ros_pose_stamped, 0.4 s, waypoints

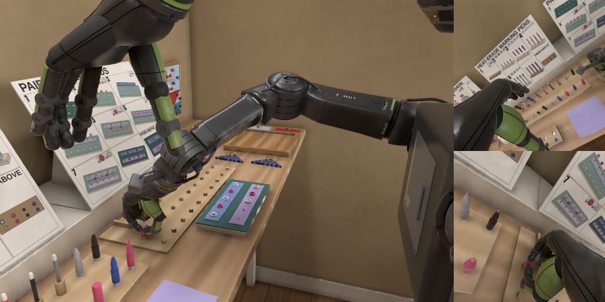R 590 24 20, 0 0 -100, 98 -21 0, 2, tips 17 34 106, 18 58 108, 7 44 69, -10 41 61, -21 40 55. L 424 286 326, 0 0 -100, -100 0 0, 96, tips 15 12 123, 21 -106 124, 4 -106 125, -13 -107 122, -28 -104 102. Base. Camera 214 566 435, 31 -89 -34, -94 -33 0
right_pose: {position: {x: 0.5903, y: 0.0243, z: 0.0205}, orientation: {x: -0.777, y: -0.629, z: 0.002, w: 0.001}}
right_gripper: {position: 0.0023}
right_thumb: {thumb_x: 0.0173, thumb_y: 0.0336, thumb_z: 0.1063}
right_index: {index_x: 0.0183, index_y: 0.0577, index_z: 0.1084}
right_middle: {middle_x: 0.0068, middle_y: 0.0440, middle_z: 0.0686}
right_ring: {ring_x: -0.0095, ring_y: 0.0410, ring_z: 0.0610}
right_little: {little_x: -0.0213, little_y: 0.0403, little_z: 0.0552}
left_pose: {position: {x: 0.4240, y: 0.2858, z: 0.3264}, orientation: {x: 0.707, y: -0.707, z: 0.000, w: 0.001}}
left_gripper: {position: 0.0960}
left_thumb: {thumb_x: 0.0150, thumb_y: 0.0120, thumb_z: 0.1231}
left_index: {index_x: 0.0211, index_y: -0.1057, index_z: 0.1242}
left_middle: {middle_x: 0.0040, middle_y: -0.1062, middle_z: 0.1253}
left_ring: {ring_x: -0.0126, ring_y: -0.1069, ring_z: 0.1215}
left_little: {little_x: -0.0281, little_y: -0.1044, little_z: 0.1022}
base: {forward: 0.0000, left: 0.0000, turn_left: 0.000}

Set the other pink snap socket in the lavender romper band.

right_pose: {position: {x: 0.5810, y: 0.0150, z: 0.0414}, orientation: {x: -0.774, y: -0.633, z: 0.002, w: 0.001}}
right_gripper: {position: 0.0000}
right_thumb: {thumb_x: 0.0173, thumb_y: 0.0352, thumb_z: 0.1052}
right_index: {index_x: 0.0184, index_y: 0.0546, index_z: 0.1070}
right_middle: {middle_x: 0.0067, middle_y: 0.0440, middle_z: 0.0688}
right_ring: {ring_x: -0.0096, ring_y: 0.0407, ring_z: 0.0611}
right_little: {little_x: -0.0211, little_y: 0.0403, little_z: 0.0552}
left_pose: {position: {x: 0.4237, y: 0.2858, z: 0.3266}, orientation: {x: 0.707, y: -0.707, z: 0.000, w: 0.001}}
base: {forward: 0.0000, left: -0.0001, turn_left: 0.000}
